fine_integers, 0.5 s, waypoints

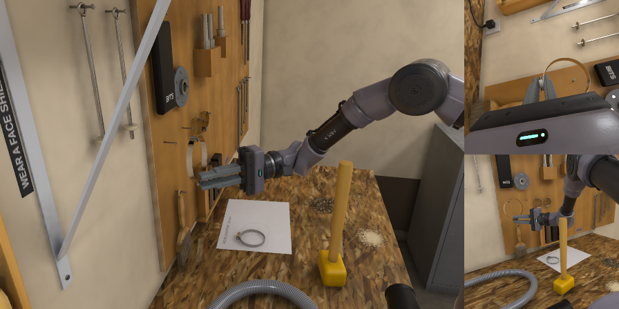R 481 -555 277, 99 -13 -2, 2 -2 100, 13. Camera 788 59 636, -48 -78 -39, -85 53 -1
48142,-55457,27706,13005,11197,11196,1324

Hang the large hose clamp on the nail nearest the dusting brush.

49166,-56087,27906,12949,11153,11190,0
